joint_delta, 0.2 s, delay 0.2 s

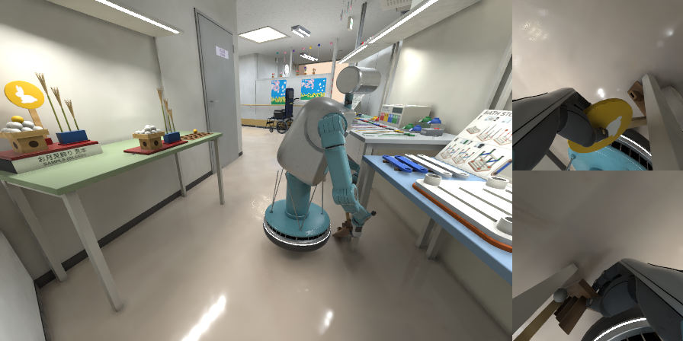R joints 46 13 -82 60 -129 39 -66, 355 22 253, -32 80 -50, 23 -45 -87, 7, tips 16 37 124, 22 60 125, 4 59 125. L joints 6 25 4 86 46 -96 90, 287 298 337, -20 -85 -49, 43 -52 74, 3, tips 14 -36 124, 19 -55 125, 3 -55 125. Torso joints 18. Base. Camera 286 -1111 1036, -45 82 -37, 88 47 -1

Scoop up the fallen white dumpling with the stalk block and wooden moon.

R498488499490501497499493t503529486i498484493m500486493 L487503508529505492505497t502476490i500515494m501506497
